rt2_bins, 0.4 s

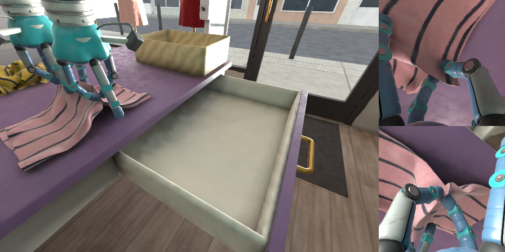R 498 77 869, 8 6 -100, -50 86 1, 0, tips 0 -6 121, 84 0 118, 0 7 120, -76 0 122. L 599 177 873, 0 1 -100, -50 86 1, 0, tips 0 6 121, 75 0 122, 0 -7 121, -76 0 121. Base. Head -15 38. Camera 161 -22 1023, 76 -20 -62, -26 -97 0

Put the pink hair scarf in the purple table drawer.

0 128 128 128 128 128 128 255 128 128 128 128 128 128 128 128 128 128 128 128 128 128 128 128 128 128 255 128 128 128 128 128 128 128 128 128 128 128 128 128 128 128 128 128
